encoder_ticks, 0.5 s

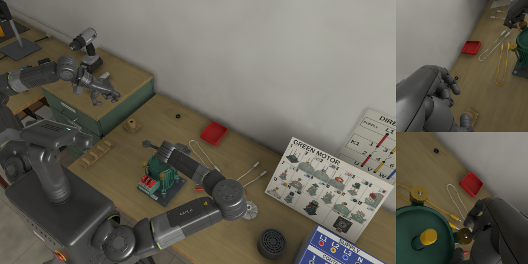R joints 109 37 -107 121 59 -68 82, 461 -85 172, 0 0 -100, 98 18 0, 23, tips 16 19 106, 17 72 107, 7 43 71, -10 41 61, -22 40 56. L joints 140 68 -109 115 107 -68 12, 420 247 352, 1 0 -100, -82 58 -1, 20, tips 17 -22 106, 17 -72 108, 6 -43 74, -10 -40 66, -22 -39 60. Torso joints 266. Base. Camera -146 -537 1225, 57 34 -75, 56 -83 5
3294,2474,827,3421,2724,1275,2979,23,16,19,106,17,72,107,7,43,71,-10,41,61,-22,40,56,3640,2819,807,3352,3270,1271,2190,20,17,-22,106,17,-72,108,6,-43,74,-10,-40,66,-22,-39,60,266,0,0,2048

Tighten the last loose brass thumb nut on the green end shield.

3293,2479,827,3420,2727,1287,2958,20,17,22,106,17,71,108,7,44,74,-10,41,66,-22,40,58,3640,2819,807,3352,3270,1271,2190,20,17,-22,106,16,-72,107,6,-44,73,-10,-40,66,-21,-39,60,266,0,0,2048
